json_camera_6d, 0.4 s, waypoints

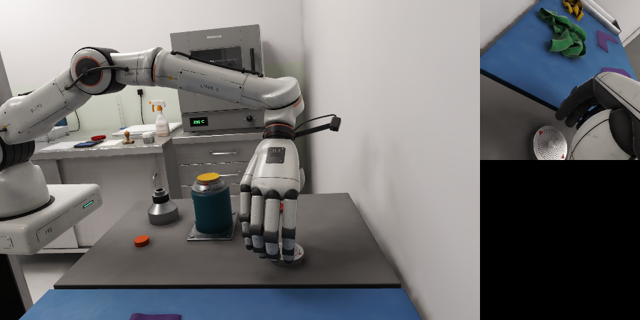R 93 153 619, 8 96 27, -27 28 -92, 81, tips 21 15 177, 30 117 178, 5 118 178, -18 118 173, -39 122 155. Base. Camera 370, -8 -96 -28
{"arm": {"position": [0.093, 0.153, 0.619], "rotation": [0.961, 0.003, -0.277, -0.266, 0.283, -0.922], "gripper": 0.081, "thumb": [0.021, 0.015, 0.177], "index": [0.030, 0.117, 0.178], "middle": [0.005, 0.118, 0.178], "ring": [-0.018, 0.118, 0.173], "little": [-0.039, 0.122, 0.155]}, "base": [0.000, 0.000, 0.000]}

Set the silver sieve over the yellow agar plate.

{"arm": {"position": [0.096, 0.176, 0.624], "rotation": [0.961, -0.004, -0.275, -0.263, 0.284, -0.922], "gripper": 0.081, "thumb": [0.021, 0.015, 0.177], "index": [0.030, 0.118, 0.178], "middle": [0.005, 0.118, 0.178], "ring": [-0.018, 0.119, 0.173], "little": [-0.039, 0.121, 0.155]}, "base": [0.000, 0.000, 0.000]}
